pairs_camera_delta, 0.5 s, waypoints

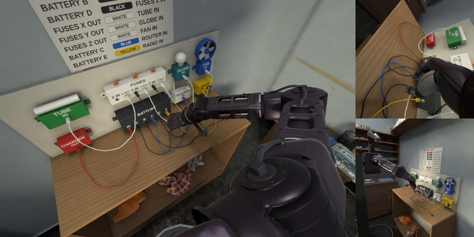R -7 44 701, 2 29 96, -99 15 -3, 12, tips 13 22 104, 13 57 105, 5 36 62, -8 34 55, -18 33 50. Base. Head -37 50. Camera 1500, 0 -64 -77

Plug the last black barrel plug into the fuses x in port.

position x=+123 y=-55 z=+46 rotation rx=+8.5 ry=+21.6 rz=+22.1 grip=+1 thumb thumb_x=+0 thumb_y=-1 thumb_z=+0 index index_x=+0 index_y=+0 index_z=+0 middle middle_x=+0 middle_y=+0 middle_z=+0 ring ring_x=+0 ring_y=+0 ring_z=+0 little little_x=+0 little_y=+0 little_z=+0 | base forward=+0 left=+0 turn_left=+0.0
